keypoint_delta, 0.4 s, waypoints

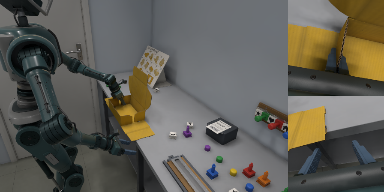R -69 722 841, 79 49 37, 42 0 -91, 75. L -142 678 1255, 37 91 17, 42 0 -91, 2. Base. Camera 1456, 0 44 90, 100 0 0

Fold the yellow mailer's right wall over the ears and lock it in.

R518440508496507497496507497 L499514502497500505501500496 B500500500
